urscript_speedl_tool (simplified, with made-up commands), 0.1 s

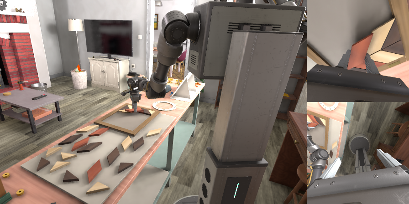R 352 70 1049, 0 100 0, 100 0 9, 110. L -121 561 1225, 0 100 0, -32 0 95, 43. Base. Camera 621, 1 38 93, 100 -4 0

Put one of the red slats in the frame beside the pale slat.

right: speedl(in_tool([0.000, 0.000, 0.000, 0.00, 0.00, 0.00]), a=5)
right: rq_move(0)
left: speedl(in_tool([0.004, 0.002, 0.011, 0.00, 0.00, 0.00]), a=5)
left: rq_move(169)
set_base([0.000, 0.000, 0.00])
